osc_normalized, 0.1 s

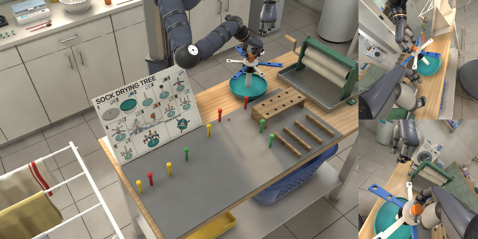R 404 -61 1059, -1 1 -100, 75 66 0, 21, tips 10 29 123, 24 63 125, 6 68 125, -10 40 60, -21 40 55. L 404 160 1062, 0 0 -100, -20 98 0, 35, tips 15 -22 124, 23 -72 125, 6 -72 125, -10 -40 66, -21 -39 60. Base. Camera 684 -1387 1984, -32 63 -71, 91 41 -5

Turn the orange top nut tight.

[0.000, 0.000, 0.000, 0.000, 0.000, 0.000, 0.88, 0.009, 0.006, -0.007, 0.000, 0.011, -0.002, 0.000, 0.000, 0.000, 0.000, 0.006, -0.009, -0.002, 0.007, -0.012, 0.000, 0.000, 0.000, 0.000, 0.000, 0.000, 0.27, 0.000, 0.000, 0.000, 0.000, 0.000, 0.000, 0.000, 0.000, 0.000, 0.000, 0.000, 0.000, 0.000, 0.000, 0.000, 0.000, 0.000, 0.000]
